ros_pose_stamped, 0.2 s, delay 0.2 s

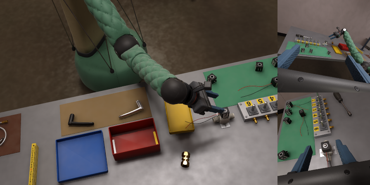R 939 -645 139, 63 46 -63, 59 -81 0, 57. L 858 93 302, 29 -95 -7, -95 -30 12, 110. Camera 1074 -1352 1185, -33 50 -80, 90 42 -11
right_pose: {position: {x: 0.9388, y: -0.6451, z: 0.1385}, orientation: {x: -0.859, y: -0.279, z: -0.408, w: 0.133}}
right_gripper: {position: 0.0570}
left_pose: {position: {x: 0.8578, y: 0.0928, z: 0.3021}, orientation: {x: 0.614, y: -0.398, z: 0.522, w: 0.439}}
left_gripper: {position: 0.1100}

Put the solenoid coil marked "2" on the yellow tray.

right_pose: {position: {x: 0.9518, y: -0.6342, z: 0.1047}, orientation: {x: -0.859, y: -0.280, z: -0.408, w: 0.133}}
left_pose: {position: {x: 0.8577, y: 0.0928, z: 0.3021}, orientation: {x: 0.614, y: -0.398, z: 0.522, w: 0.439}}
